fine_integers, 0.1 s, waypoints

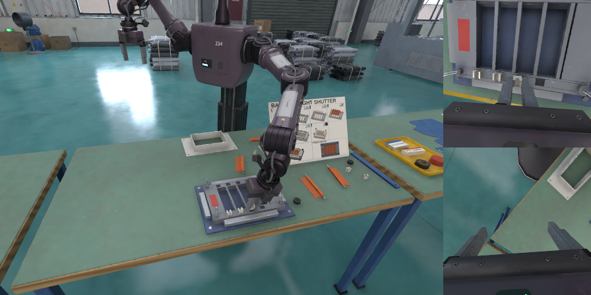R 344 -293 1213, 0 0 -100, 0 100 0, 110. L 556 429 857, 0 -26 -97, -71 68 -18, 15. Base. Camera 1105 599 1449, -74 -41 -54, -50 87 3
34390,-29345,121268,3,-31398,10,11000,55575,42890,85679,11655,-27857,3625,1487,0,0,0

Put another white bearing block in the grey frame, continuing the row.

34390,-29303,121283,3,-31408,3,11000,55504,43373,85089,11612,-27912,3633,12,-39,78,7
